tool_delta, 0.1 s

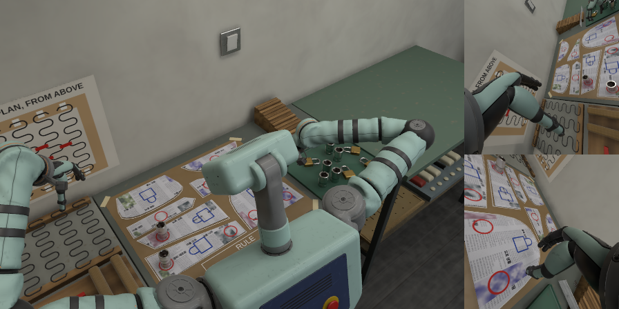R 119 900 958, -1 100 0, -91 -1 40, 44, tips 13 11 105, 18 67 105, 4 68 106. L -399 658 642, 0 100 0, -13 0 -99, 81, tips 13 10 103, 18 -89 104, 3 -90 105. Base. Camera 1800, -2 65 76, 100 3 0

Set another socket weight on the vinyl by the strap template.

R463447500501500500501t500499500i500500500m500500500 L500500500500500500500 B500500500
